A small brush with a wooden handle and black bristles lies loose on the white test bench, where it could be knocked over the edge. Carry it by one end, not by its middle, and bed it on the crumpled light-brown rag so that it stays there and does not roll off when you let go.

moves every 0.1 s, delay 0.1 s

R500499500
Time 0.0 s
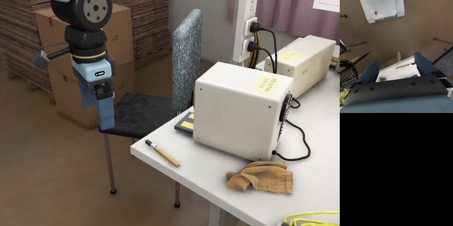C532 R464589392500600500446500584094e408456330

R502500501500502500500
R505502502500506500460
R510506504500510500460
R515509507500515500460
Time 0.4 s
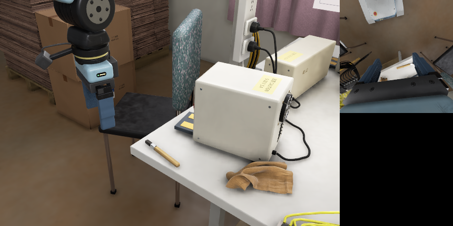C532 R465589393500600500451500587081e409457331

R518511508500518500462
R518511509500519500500
R519511509500519500500
R519512509500519500500
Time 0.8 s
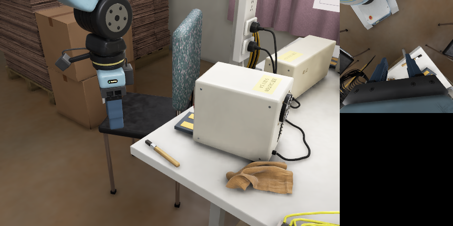C532 R473594396500600500475500597045e416459338

R519512509500519499500
R519512509500519499500
R519511509500519500500
R519512509500519500500
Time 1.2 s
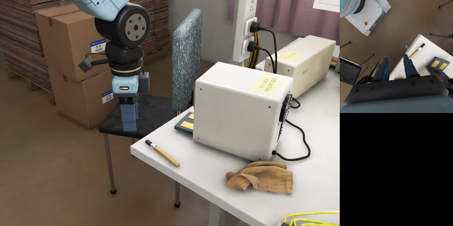C532 R481600400500600500503500600038e423462346

R519512509500519500500
R519512508500520500500
R519512509500519499500
R519513509500519499500
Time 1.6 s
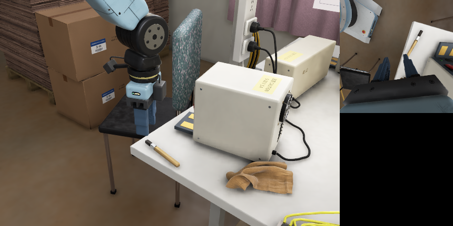C532 R489606404499600499531501595038e430466354

R519514510501519499500
R520516509501520500500
R519519509500519500500
R519522508500519500500
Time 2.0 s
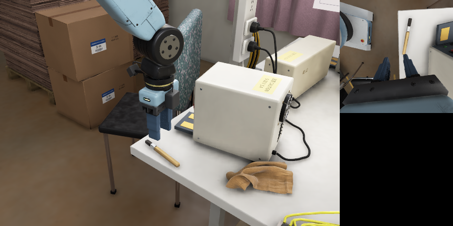C532 R497613408500600500556500583038e436471362

R516529508500517500500
R515537507500515499500
R510537504500510499500
R504528502
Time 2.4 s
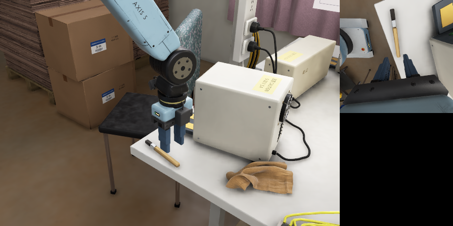C532 R504627411500600500574500567038e444480373

R501516500500501500500
R499506500
hold
hold
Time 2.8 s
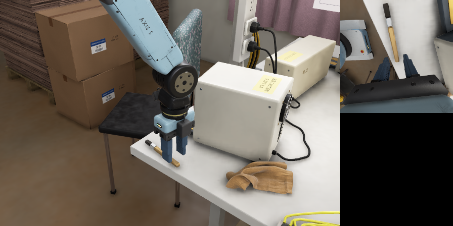C532 R505633412500600499576500565038e448485377

hold
hold
hold
hold
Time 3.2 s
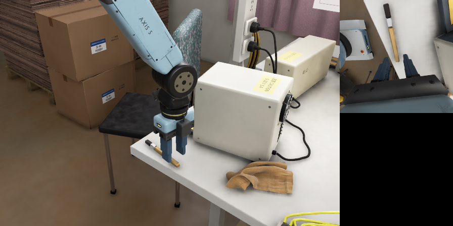C532 R505633412500600500576500565038e448485377

R499497499
hold
hold
R500499500
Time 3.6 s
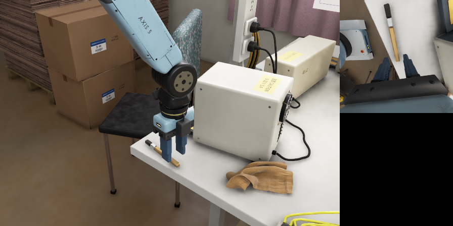C532 R505632412500600500576500565038e448485377

hold
R500500500
R500506500501500500500
R501513500
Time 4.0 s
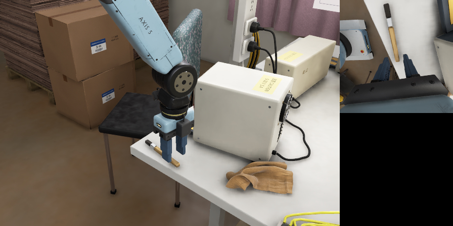C532 R505633412500600500576500566038e448485377

R501515499
R500512499
R500506499
hold
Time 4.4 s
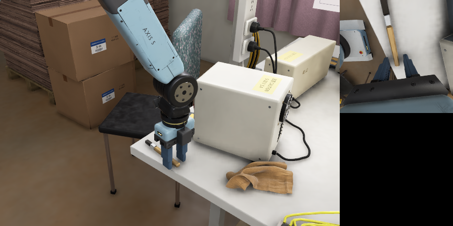C532 R505639412500600500576500565038e452488379

hold
R499498500500501500462
hold
hold
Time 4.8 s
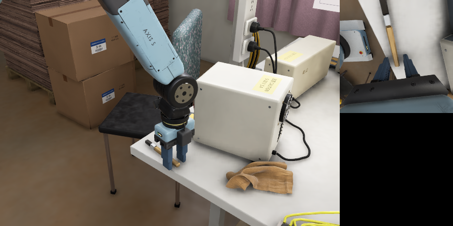C532 R505639412500600500576500565036e452488379

hold
R500499500
hold
hold
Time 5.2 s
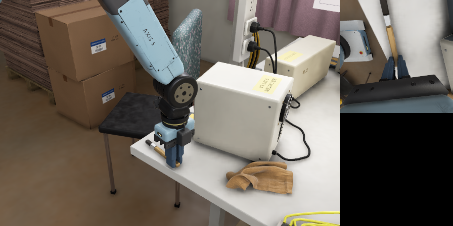C532 R505639412500600500576500565012e452488379

hold
hold
hold
R501490499
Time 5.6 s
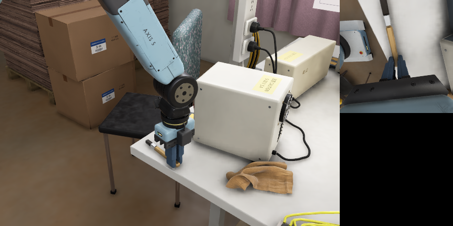C532 R505639412500600500576500565012e452488379

R503480498501498499500
R511469494502495499500
R521466489503492498500
R533470484503488498500
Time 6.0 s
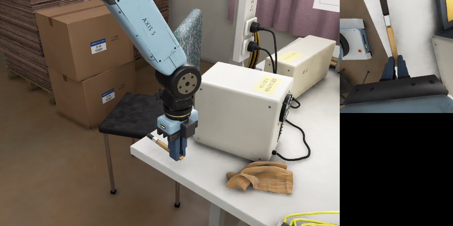C532 R509630410501600502573498568012e450485375

R540477481503485498500
R545483478503483499500
R545486478503483499500
R546489478503483499500
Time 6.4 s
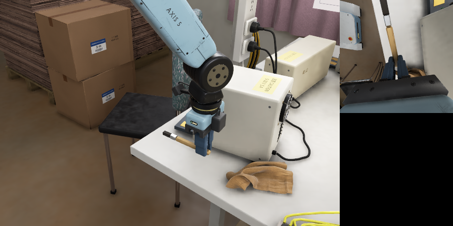C532 R526622402502600507556493583012e456482363

R546491478502482499500
R547491478502482499500
R546492481503482500500
R547494485503483500500
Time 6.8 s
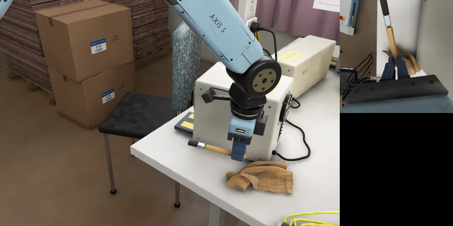C532 R546618393501599510533490594012e468486353

R546497490503483500500
R543503497504484500500
R537509501505486500500
R523515504504491500500
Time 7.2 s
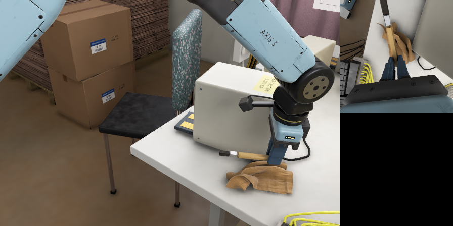C532 R564619391497599515510485598012e481495346

R510516504502496499500
R502509503501499499500
R499503501
hold
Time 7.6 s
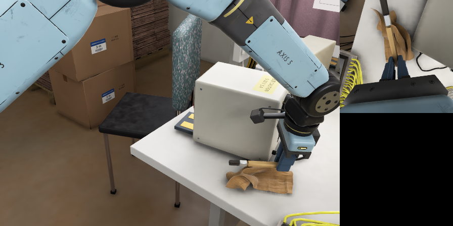C532 R569624392496598518504482598012e488502345

hold
hold
R500505499500500500504
R500512499
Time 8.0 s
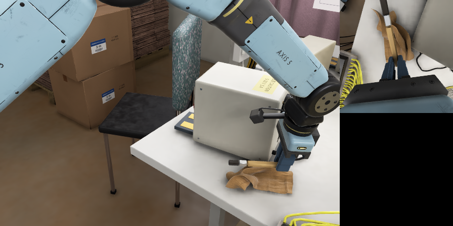C532 R569625392496598518504482598012e488502345

R499517500
R499518500
R499517500
R500514499
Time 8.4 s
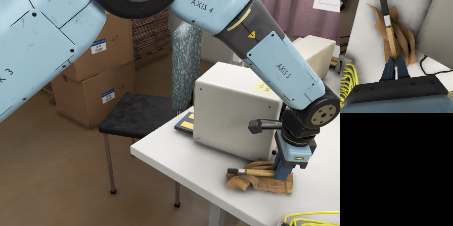C532 R569632392496598518504482598012e491505345

R499511499
R499510499
R499505500
R500501500
